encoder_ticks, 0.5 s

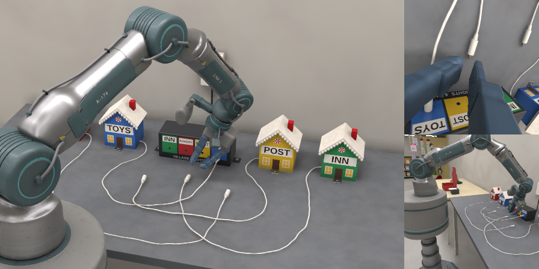R joints 22 61 77 28 56 -42, 639 -138 57, -1 43 -90, -3 90 43, 14. Torso joints 296. Base. Camera -859 -704 1080, 81 30 -51, 35 -94 1
2296,2742,2920,2367,2688,1565,14,296,0,0,2048

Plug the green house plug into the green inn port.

2293,2739,2950,2374,2668,1554,14,296,0,0,2048
